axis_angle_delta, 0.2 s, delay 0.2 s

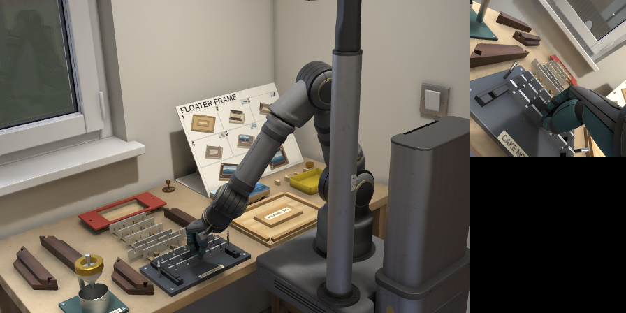R 280 276 39, 7 -2 -100, 100 5 7, 0, tips 13 33 104, 17 45 105, 3 45 105. Base. Camera -700 928 749, 73 -58 -36, -63 -77 -4

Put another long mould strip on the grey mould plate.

position: 0.0 0.0 0.0; gripper: 0.5; thumb: 0.0 -0.3 0.0; index: 0.0 0.2 0.0; middle: 0.0 0.2 0.0
base: 0.0 0.0 0.0
